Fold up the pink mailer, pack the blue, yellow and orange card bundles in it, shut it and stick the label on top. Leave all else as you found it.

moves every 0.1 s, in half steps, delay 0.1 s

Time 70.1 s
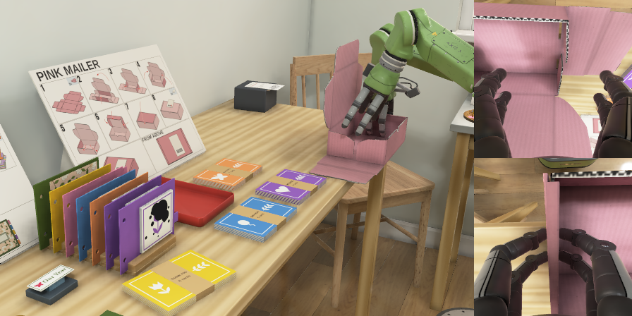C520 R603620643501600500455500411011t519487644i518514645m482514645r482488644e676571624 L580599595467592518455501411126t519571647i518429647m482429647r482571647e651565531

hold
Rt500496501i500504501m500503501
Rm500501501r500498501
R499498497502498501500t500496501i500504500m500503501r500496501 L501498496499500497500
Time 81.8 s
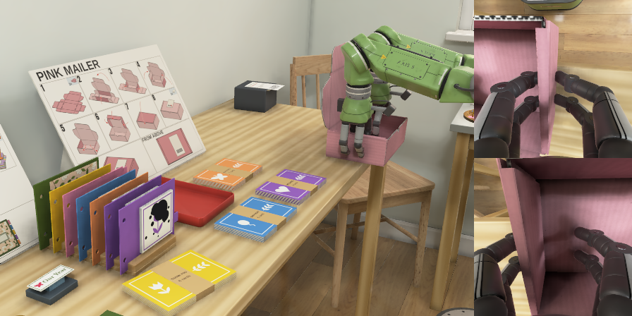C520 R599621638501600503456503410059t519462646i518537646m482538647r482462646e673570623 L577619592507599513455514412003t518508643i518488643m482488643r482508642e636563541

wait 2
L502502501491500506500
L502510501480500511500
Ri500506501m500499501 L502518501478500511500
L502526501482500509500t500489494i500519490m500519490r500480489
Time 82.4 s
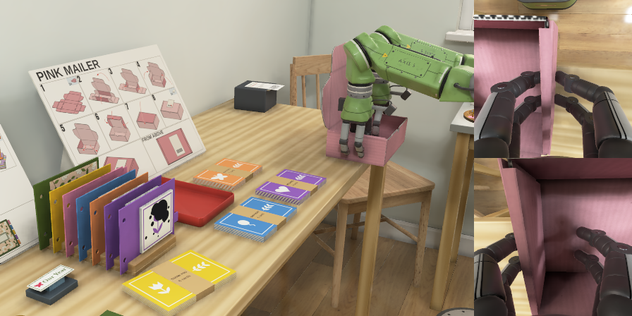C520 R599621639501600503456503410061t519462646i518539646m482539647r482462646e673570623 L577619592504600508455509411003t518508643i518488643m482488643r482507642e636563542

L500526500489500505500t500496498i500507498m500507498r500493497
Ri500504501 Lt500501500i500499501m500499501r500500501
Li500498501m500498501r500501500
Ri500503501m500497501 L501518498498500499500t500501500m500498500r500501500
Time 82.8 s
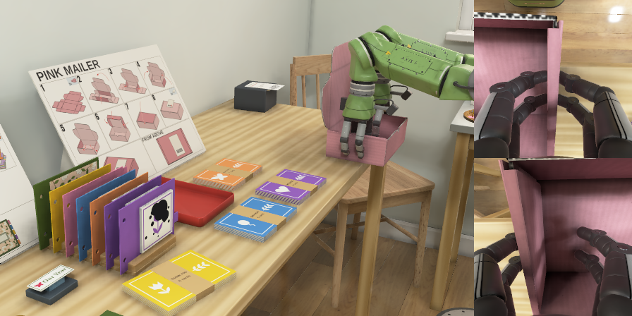C520 R599621639501600504455503411062t519462646i518540647m482540647r482462646e673570623 L577619592498600499454498411004t518509642i518488642m482488643r482508642e636563543

L501506498t500502500i500498500m500498500r500502500
Rm500498501 Lt500508501i500494501m500493501r500508501
Lt500514503i500487503m500487503r500514503
Ri500503501 Lt500513503i500483504m500483504r500513503
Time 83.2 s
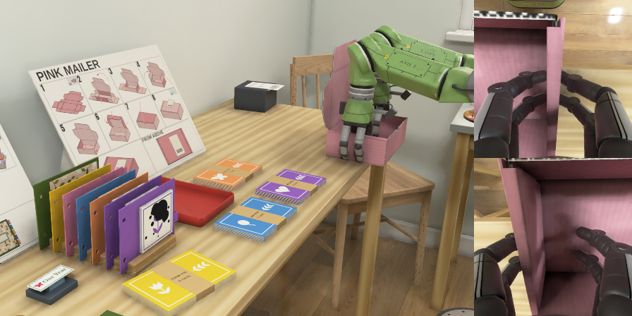C520 R599621639501600503456503410061t519462646i518539647m482539647r482462646e673570623 L577622592499600498454498411010t518512643i518486643m482485643r482511643e636564543

Rm500498500 Li500482504m500483504r500510503
Lt500504501i500483503m500484503r500505501
Rm500498500 Li500485503m500486503
Ri500503501 L502504501m500487502r500502500
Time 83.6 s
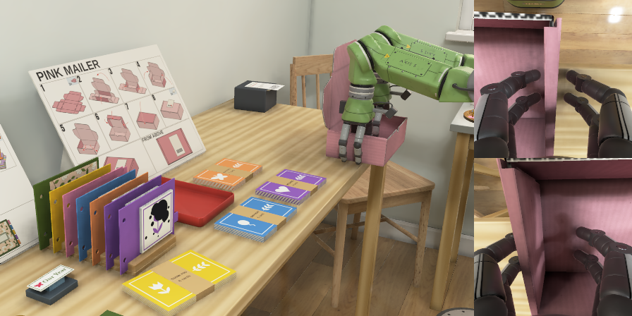C520 R599621638501600503456503410061t519462646i518539647m482538647r482462646e673570623 L577621591498600498455498411034t518525646i518474645m482474646r482525646e636563543

L502482501i500489502m500489502
L502460501501500498500i500492502
L501462503i500503500m500504500
Li500510499m500510499
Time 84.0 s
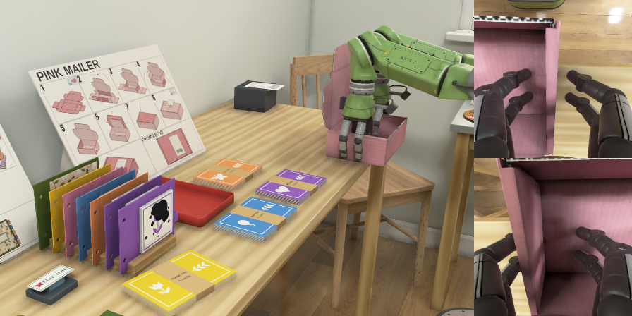C520 R599621638501600503456503410061t519462646i518539647m482538647r482462646e673570623 L577617592499600499454499411047t518526646i518463648m482462648r482526646e636562543

Lt500501500m500511499
Li500507499
Ri500502501 L500496500t500498500m500503499r500498500
L500476500t500497501i500505500m500505500r500497501
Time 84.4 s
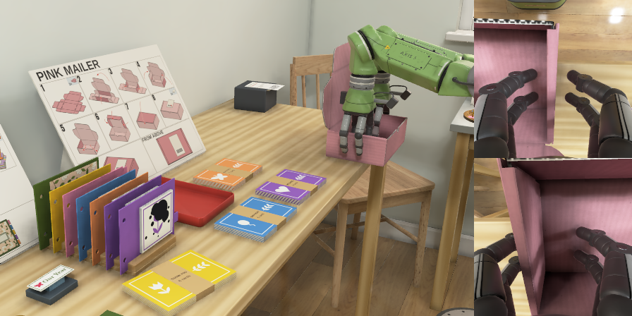C520 R599621638501600503456503410061t519462646i518539647m482538647r482462646e673570623 L577615592499600499454499411039t518526646i518472647m482472647r482526646e636561543

L500454500501500498500t500494499i500510498m500510498r500490498
L500444500t500499500i500502500m500502500r500499500
Re501502498 L498448499501500498500t500495498i500507498m500506498r500493498e492482504
L492468487t500501501i500498501m500498501r500503501
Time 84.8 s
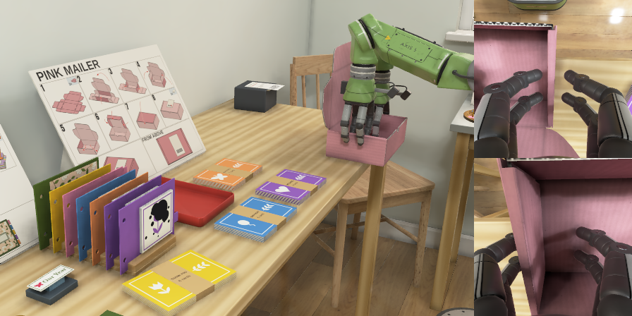C520 R599621638501600503456503410061t519462646i518539646m482538647r482462646e673570623 L577609591500600500454500411028t518522646i518478646m482478646r482521646e636557544

L487490477m500499501
L490510479
Ri500501501 L496518492
L500522500
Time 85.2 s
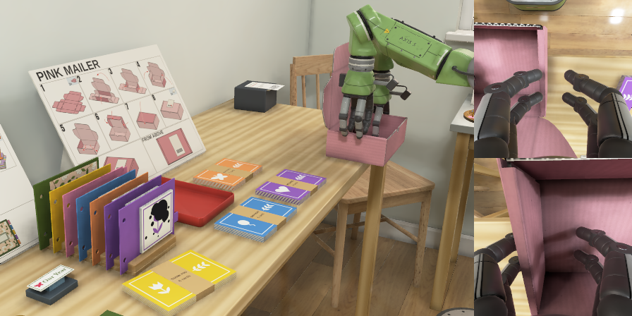C520 R599621638501600503456503410061t519462646i518539646m482538647r482462646e673570623 L575604588500600500454500411029t518522647i518478647m482478646r482522646e635557543

L500530500
L499530497
Rm500497500
Ri500500501 Lm500497502
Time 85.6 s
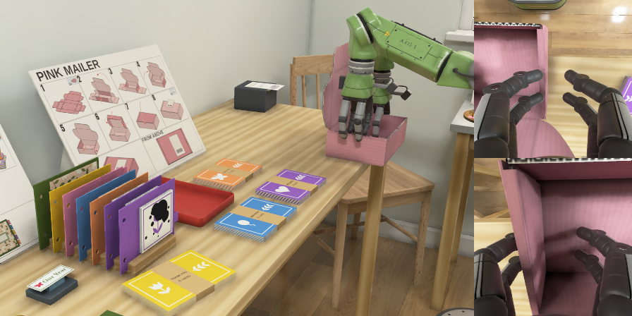C520 R599621639501600503455503411061t519462646i518539647m482539647r482462646e673570623 L575605589500600502454502411028t518523647i518479645m482479645r482523647e635558543

Li500497503
Ri500499501 L499522497m500497503
L501506498i500497503m500496503
Rm500497500 L503490502i500496503
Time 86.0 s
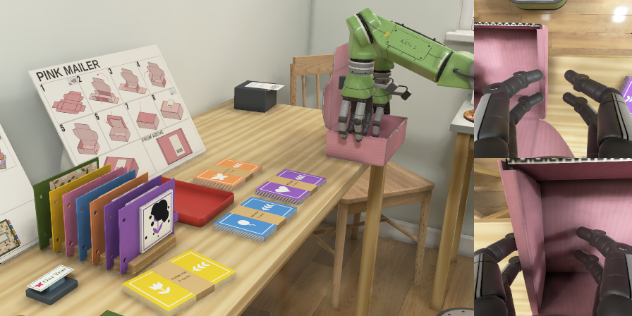C520 R599621638501600503455503411061t519462646i518539647m482538647r482462646e673570623 L575605589500600502454502411028t518523647i518478645m482479645r482523647e635558543

L510492517m500496502
L515502527t500497500i500503500m500503500r500497500
L511532520t500494500i500508499m500508499r500495500
Rm500499501 L504560508r500495500
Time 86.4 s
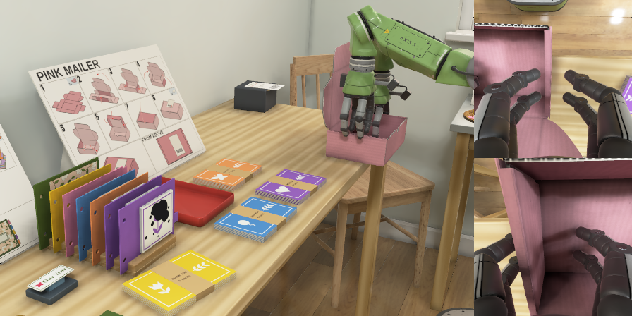C520 R599621638501600503456503410060t519462646i518538646m482537646r482462646e673570623 L577604591500600500454500411031t518522647i518475648m482475648r482523647e635557544

L501574503t500496500i500506499m500506499r500495500
L500570500t500494498i500510497m500510497r500491498
L500544500t500497500i500503500m500503500r500498500
Lt500495500i500505500m500505500r500495500
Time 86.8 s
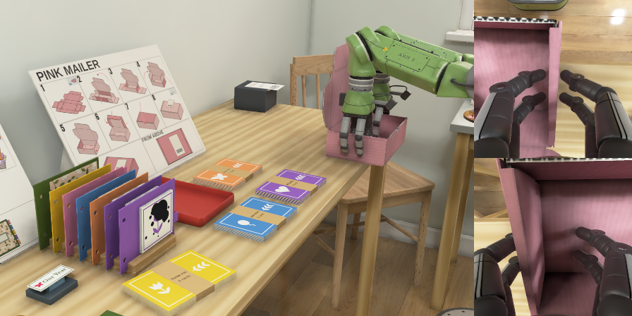C520 R599621638501600503456503410060t519462646i518538646m482537646r482462646e673570623 L577616592501600500454500411018t518517647i518483647m482483647r482517647e636562544

Rm500500501 Li500503501m500503501r500497501
Lt500496500i500505500m500505500r500496500
Lt500495500i500502500m500501500r500495500
Lt501500500i500500499r500498500
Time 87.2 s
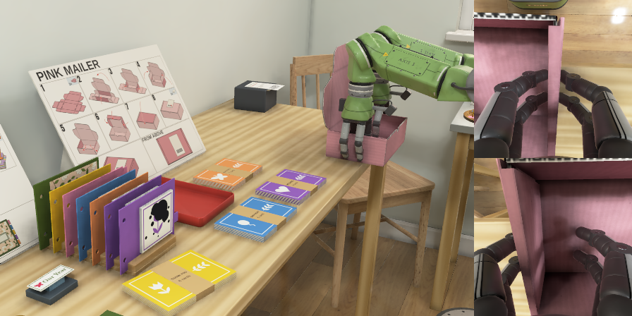C520 R599621638501600503456503410060t519462646i518538647m482537647r482462646e673570623 L577620592500600500454500411008t518512647i518488647m482488647r482512647e636563543

Lt500490495i500516493m500516493r500485493
Lt500481489i500530483m500530483r500473484
Rm500501500 Lt500474484i500538475m500538475r500464476
R505508503 Lt500475485i500536476r500465477
R505470506498502499500 L500496500i500536477m500536477r500466478
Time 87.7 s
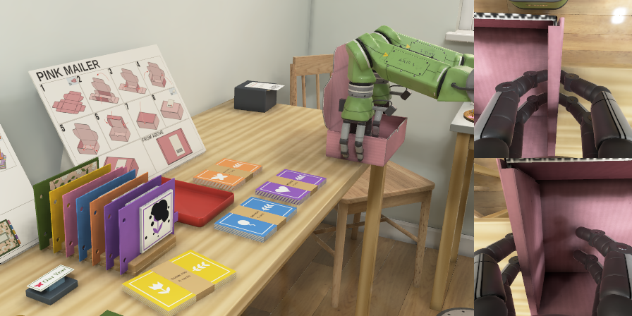C520 R599621638501600503456503410060t519462646i518538647m482537647r482462646e673570623 L577620592500600500454500411003t518509646i518490646m482490646r482509646e636563543

R505426511494502501500t500503500i500497500m500497500r500503500 L496494502
R504394519495502504500t500508500i500491499m500491500r500508500 L471494514
R505394532499496502500t500512500i500488499m500488500r500512500 L444496529
R500418570498466503500t500512500i500488500m500488500r500512500e483436525 L426496537e461492529
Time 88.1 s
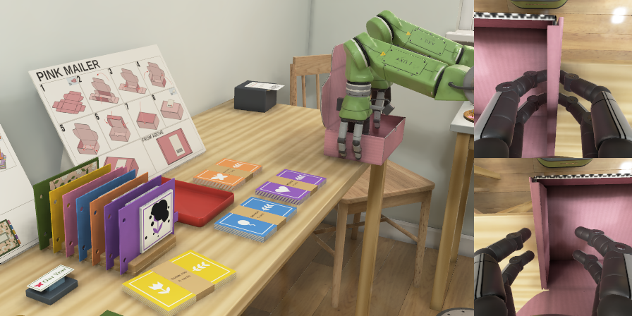C520 R599608641500600500455500411056t519465646i518536647m482536647r482465646e672565624 L574620593501600500454500411003t518509646i518490646m482490646r482509646e634563545

R497446607497432505500t500503499i500495499m500495499r500505499 L422498539
R498460627497416508500t500511497i500482495m500483495r500517495 L421500541500498500500
R499462630496414509500t500502500i500497500m500497500r500503500 L423498542
R500460628496414509500t500508499i500489498m500489498r500511498 L425498539
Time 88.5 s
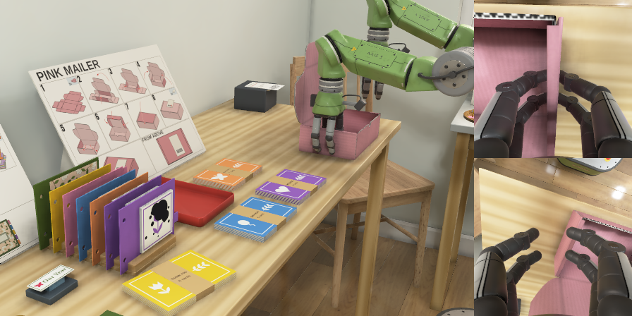C520 R599595660497600496493496400033t519475646i518524646m482524646r482476645e668553631 L558620601501600500455500411003t518509646i518490646m482490646r482509646e619559555

R501458626498412511500t500497502i500505503m500505503r500495503 L430498535
R499458625499412512500t500498501 L456500521
R500460616499418509500m500506502r500494502 L485502507t500481490i500528484m500528484r500473485
R502472574500448507500 Lt500493497i500510496m500510496r500490496
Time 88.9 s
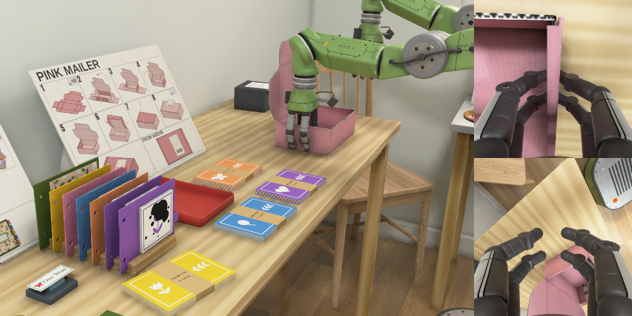C520 R598587687494599490554494416026t519478646i518520646m482520646r482480646e661541646 L545620608501600500455500411003t518509646i518490646m482490646r482509646e607552563

R502486526502480504500i500501500 Lt500501500i500499500m500499500r500501500
R501498498 L502500497t500501500i500499500m500499500r500501500
Lt500502500i500499500m500498500r500501500
Lt500502500i500499500m500498500r500501500
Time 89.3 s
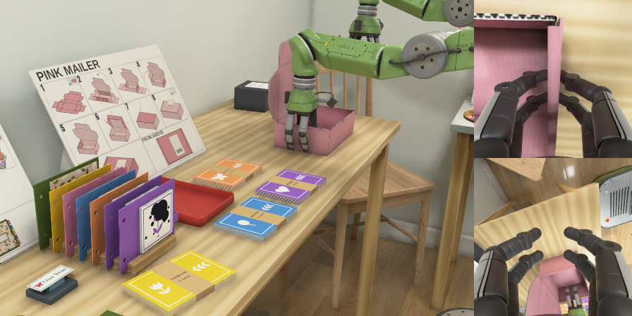C520 R598584697494599488572496431030t519477646i518523647m482523647r482477647e658535653 L545620609500600500455500411007t518511646i518488646m482488647r482511646e607552563

Lt500506500i500495500m500494500r500506500
Lt500511500i500487500m500488500r500513500
Lt500514500i500481499m500486500r500516500
Li500487500r500512500
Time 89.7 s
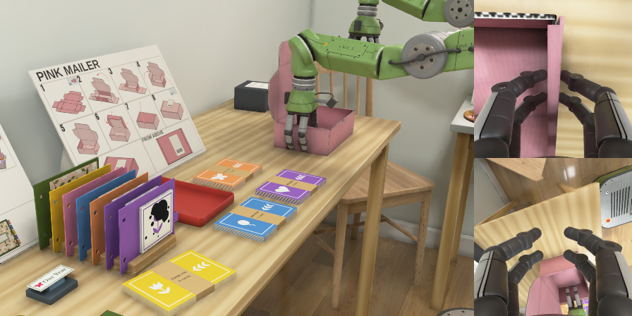C520 R598584697494599488572496430030t519477646i518523647m482523647r482477647e658536653 L544620609500600500455500411017t518517646i518484647m482483647r482516646e607552563

Lt500506500i500494500
hold
R501496506500494500500 L501492498
R499484550498466503500 L505460496i500501500
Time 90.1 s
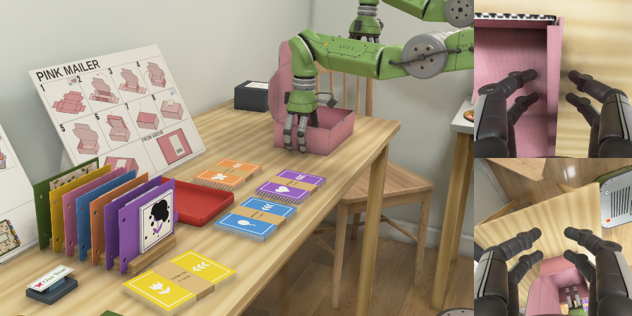C520 R598584697494599488572496430030t519477646i518523647m482523647r482477647e658536653 L545620608500600500455500411040t518527646i518471646m482472647r482528646e607552563

R498472591495440507500e465450576 L512424493t500503500i500498500m500497500r500503500e501488498
R501474573498452506500e474470555 L518408491t500509500i500492500m500491500r500509500e511476495
R502488528501480503500e490490525 L522416481t500514500i500486500m500486500r500514500e505482496
L517446436t500517500i500482500m500482500r500517500
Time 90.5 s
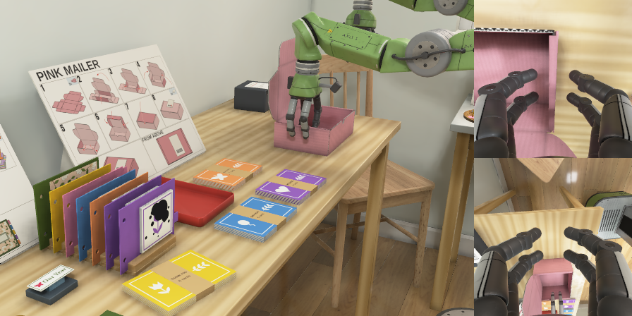C520 R597581709496599484588496452030t519477646i518523647m482523647r482477647e653529664 L546610608500600501455500411042t518529646i518471646m482471647r482529646e609550561

R503496495502500501500 L509484387t500518500i500481500m500481500r500519500
L503502364t500518500i500481500m500481500r500519500
L499504364498502499500t500516500i500481500m500481500r500519500
L499506366t500517501i500481500m500481500r500519500
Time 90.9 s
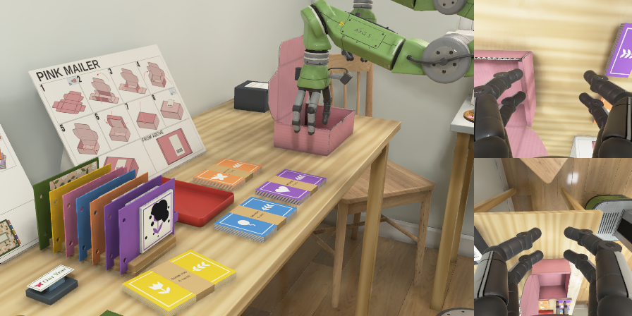C520 R597580710495599485590497456030t519477646i518523647m482523647r482477647e653528664 L549601589500600501455501411087t518552647i518449647m482449647r482551647e615553551

L501506367498502499500t500515501i500483500m500483500r500517500
L503504364t500509500m500489499
L503504364498502499500t500507499
L502504363r500501500
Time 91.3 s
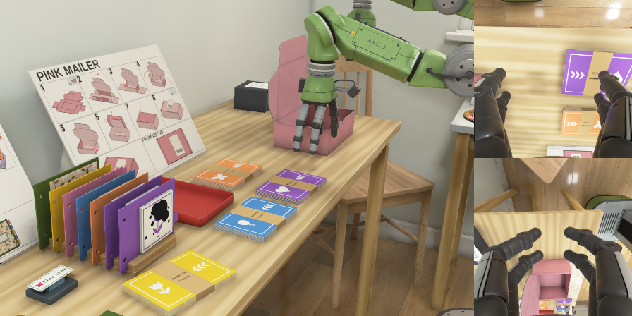C520 R597580710495599485590497456030t519477646i518523647m482523647r482477647e653528664 L548603565500600501454501411126t518570648i518428647m482428647r482571647e621557539

L500504365t500502500
L502504366
R501498498 L504504374497502501500t500499500
L502502419
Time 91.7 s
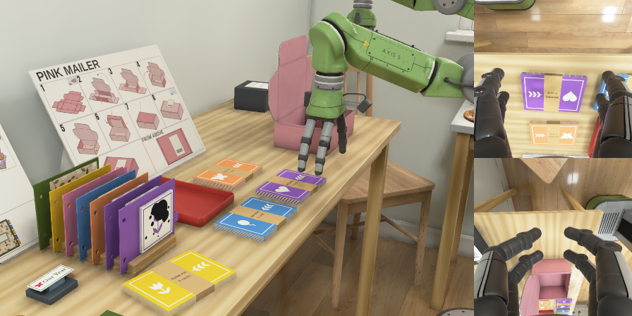C520 R597580710495599485590497456030t519477646i518523647m482523647r482477647e653528664 L549603534500600501453501412126t518574647i518426647m482426646r482574647e624559530

L503500468
hold
hold
hold
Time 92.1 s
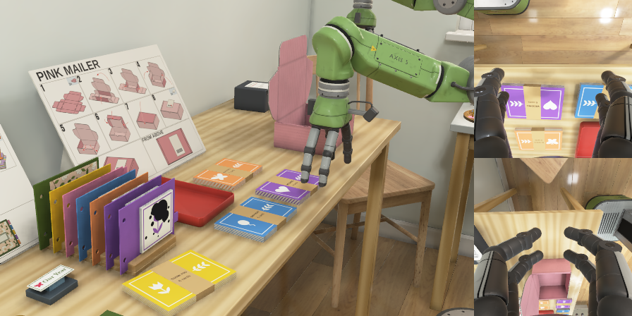C520 R597580710495599485590497456030t519477646i518523647m482523647r482477647e653528664 L549604523500600500452500412126t518574647i518426647m482426646r482574647e624559528

hold
hold
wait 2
B502503500
B508513499
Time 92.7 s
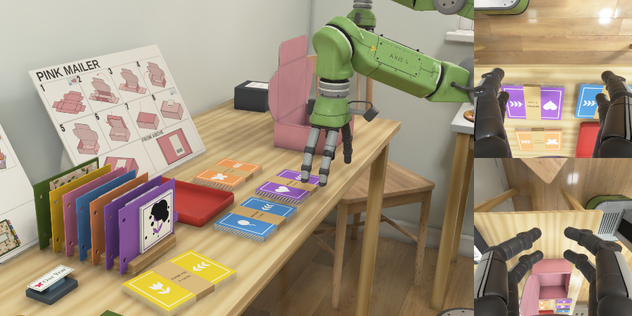C520 R597580710495599485590497456030t519477646i518523647m482523647r482477647e653528664 L549604523500600500452500412126t518574647i518426647m482426646r482574647e624559528

B516526498
L495504494501500498500 B523538498
B528546498
B530549498
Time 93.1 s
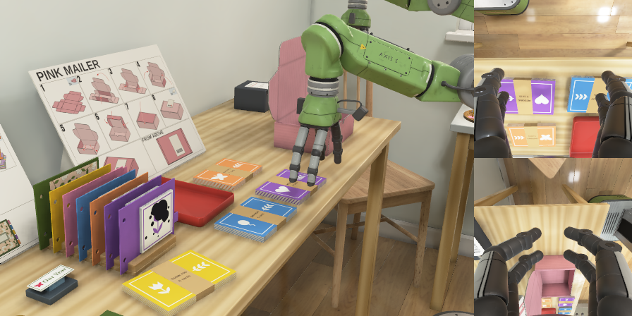C520 R590580705495599484590498455030t519477646i518523647m482523647r482477647e644528658 L541603519500600499452499412126t518574647i518426647m482426646r482574647e614559522

B529548498
B525542498
B519533498
B512520499
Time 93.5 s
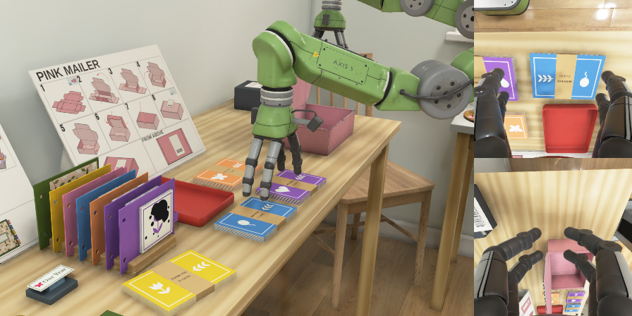C520 R569580692496599485589497455030t519477646i518523647m482523647r482477647e625528646 L519605506501600500451501413126t518574647i518426647m482426646r482574647e595559510

hold
hold
hold
hold
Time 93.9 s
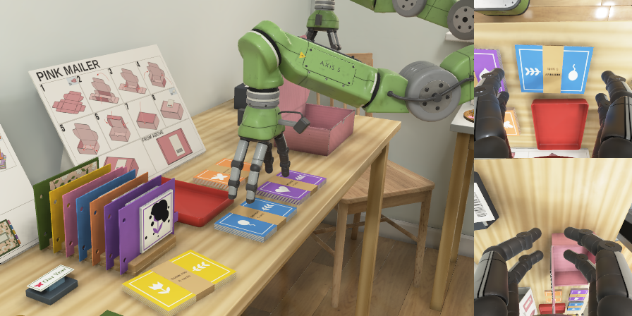C520 R565580689495599485589497455030t519477646i518523647m482523647r482477647e621528643 L515604503500600500451500413126t518574647i518426647m482426646r482574647e590559507

hold
hold
hold
hold
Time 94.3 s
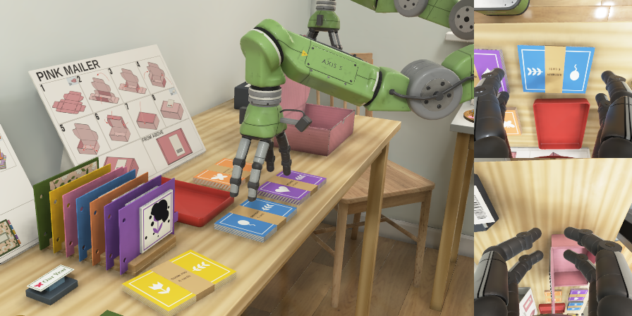C520 R565580690495599485589497455030t519477646i518523647m482523647r482477647e620528643 L515604504500600500451500413126t518574647i518426647m482426646r482574647e590559507

hold
hold
hold
Lt500504498i500497498m500497498r500503498
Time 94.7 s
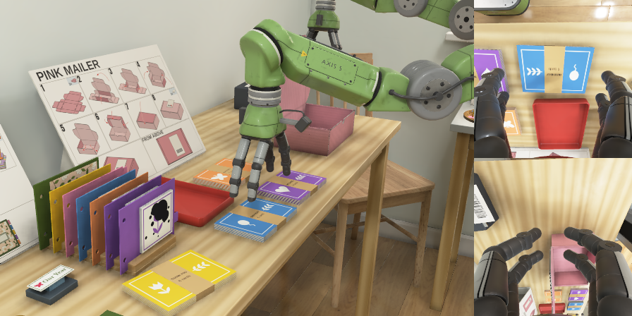C520 R565580690495599485589497455030t519477646i518523647m482523647r482477647e620528643 L515604504500600500451500413126t518574647i518426647m482426646r482574647e590559507

Lt500512493i500488493m500488494r500512493
Lt500521486i500479487m500478487r500522487
Lt500523483i500475484m500475484r500525484
Li500481487r500519487
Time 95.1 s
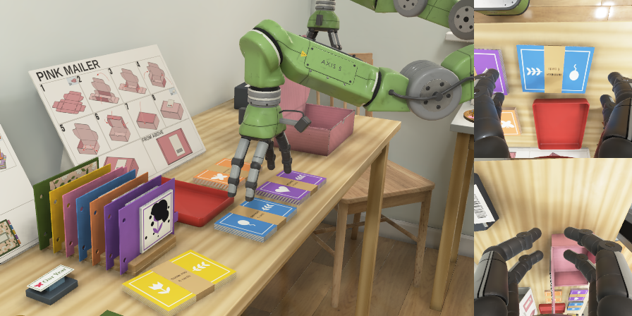C520 R565580690495599485589497455030t519477646i518523647m482523647r482477647e620528643 L515604504500600500451500413126t518585640i518417642m482416642r482584642e590559507

Lm500490492
hold
Lt500501499
Lt500499501i500501501m500502501r500499501
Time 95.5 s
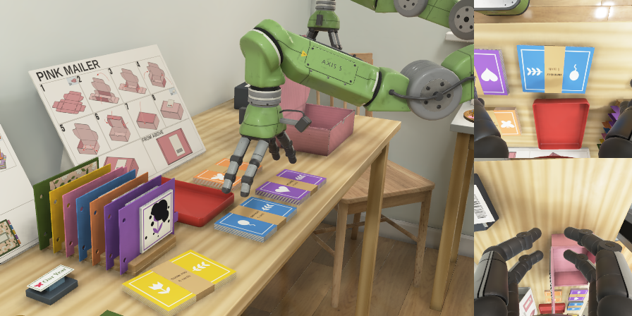C520 R565580690495599485589497455030t519477646i518523647m482523647r482477647e620528643 L515604504500600500451500413126t518601628i518398629m482398629r482602629e590559507

L500508500t500493506i500508505m500508505r500492505
L500518500t500488509i500513508m500513508r500487508
L500524500t500489509m500512508
L498524499t500494505i500509505m500505503r500494503
L498524499t500496503i500503502m500504503r500497502
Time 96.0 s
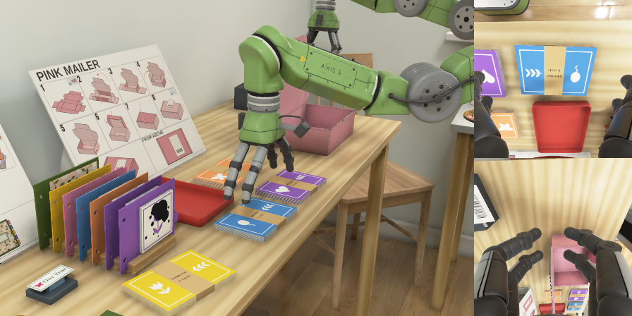C520 R565580690495599485589497455030t519477646i518523647m482523647r482477647e620528643 L515607504501600500451500413126t518591636i518409636m482409636r482591636e590561507

L498524499t500499501i500505503m500504503r500496503
L500526500t500495502i500510505m500511505r500489505
L500526500t500499500i500501500m500501500r500498501
L500534500i500498499
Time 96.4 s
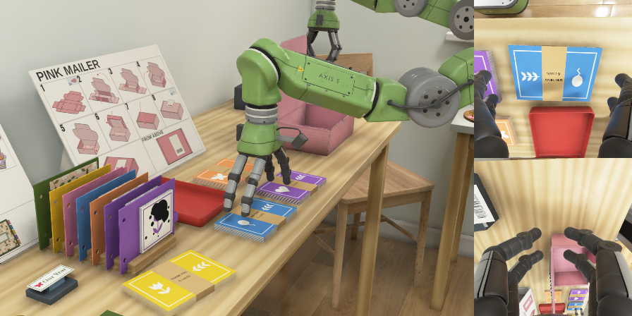C520 R565580690495599485589497455030t519477646i518523647m482523647r482477647e620528643 L514612504501600500451500413126t518588638i518413639m482413639r482588638e590563507

L500544500
L501544498t500501500
L501532498r500501500
L501516498m500499500
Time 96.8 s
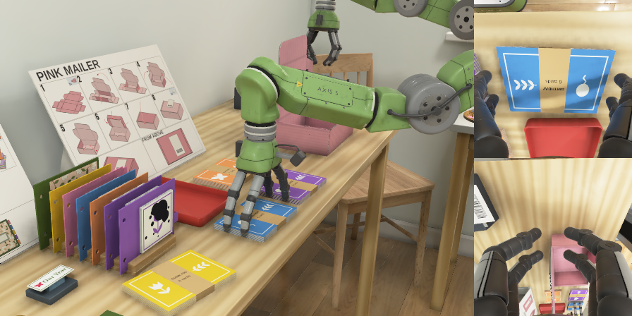C520 R565580690495599485589497455030t519477646i518523647m482523647r482477647e620528643 L514621504501600500451500413126t518587638i518413639m482414639r482586639e590566507

L503504499
hold
Lt500498501i500502501m500501501r500498501
Lt500493505i500507505m500507505r500492505
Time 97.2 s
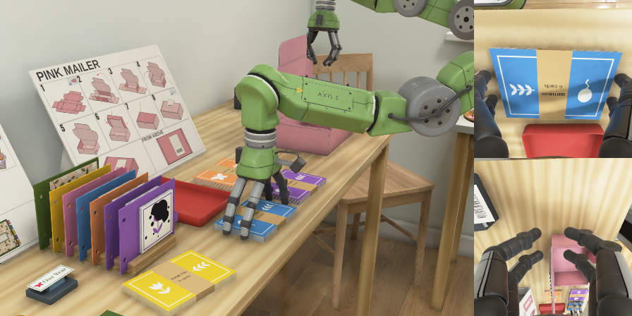C520 R565580690495599485589497455030t519477646i518523647m482523647r482477647e620528643 L514623504500600500451500413126t518587638i518413639m482413638r482587639e590567507

Lt500488508i500512508m500512508r500488508
Lt500489507i500511507m500513507r500488507
Lt500494503i500502501m500502501r500499500
Lt500493502i500515505m500515505r500487504
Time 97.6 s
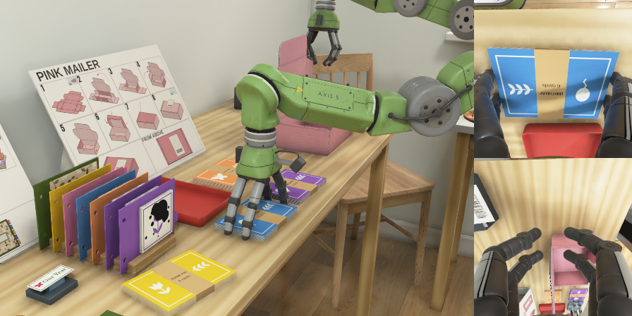C520 R565580690495599485589497455030t519477646i518523647m482523647r482477647e620528643 L514623504500600500451500413126t518581644i518418643m482418643r482581643e590567507

Lt500482505i500532509m500532509r500470508
Lt500471507i500549509m500549509r500453509
Lt500471507
L501494498r500454508
L501482498
L501462498
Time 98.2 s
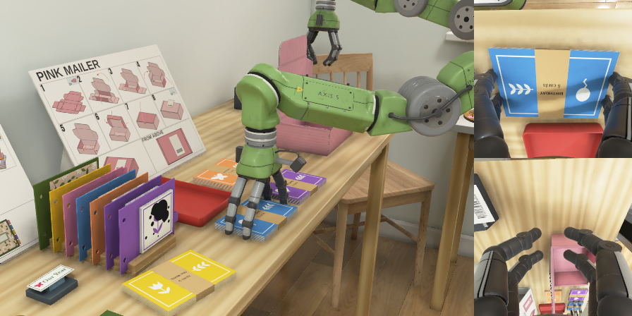C520 R565580690495599485589497455030t519477646i518523647m482523647r482477647e620528643 L514623504500600500451500413126t518579643i518421643m482420643r482579643e590567507

L503444499
L503454499
L501478498
L501496498
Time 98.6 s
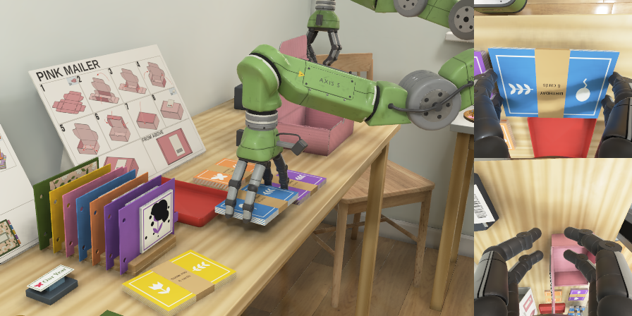C520 R565580690495599485589497455030t519477646i518523647m482523647r482477647e620528643 L514614504500600500451500413126t518579643i518421643m482420643r482579643e590564507

hold
hold
hold
L508472544500496500500
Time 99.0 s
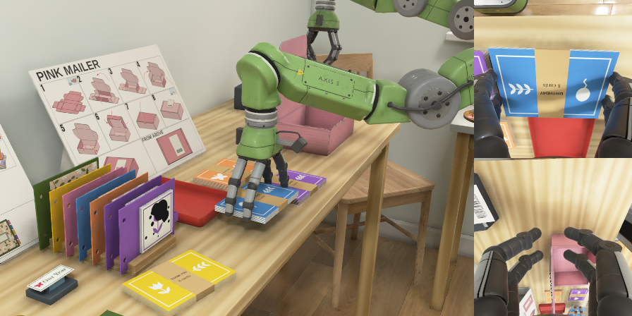C520 R565580690495599485589497455030t519477646i518523647m482523647r482477647e620528643 L514614504500600500451500413126t518579643i518421643m482420643r482579643e590563507

L516448591500494500500
L521446614500494500500
L525460619500496500500
L527472620
